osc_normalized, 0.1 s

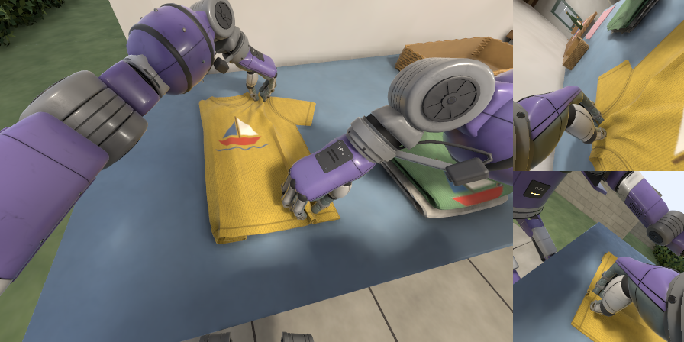R 362 -91 16, 0 0 -100, -23 97 0, 11, tips 14 33 125, 21 59 125, 4 59 125, -13 59 122. L 720 -12 17, 23 4 -97, -22 98 -1, 6, tips 15 -36 125, 20 -58 126, 4 -56 126, -13 -56 122. Base. Head 0 52. Camera 206 0 325, 62 0 -79, 0 -100 0

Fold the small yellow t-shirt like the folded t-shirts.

[0.000, 0.000, 0.000, 0.000, 0.000, 0.000, 1.00, -0.001, 0.008, 0.001, 0.000, -0.009, 0.000, 0.000, -0.009, 0.000, 0.000, -0.011, 0.000, 0.000, 0.000, 0.000, 0.000, 0.000, 0.000, 1.00, 0.000, -0.010, 0.005, 0.000, 0.007, 0.005, 0.000, 0.012, 0.005, 0.000, 0.011, 0.000, 0.000, 0.000, 0.000, 0.000, 0.000]
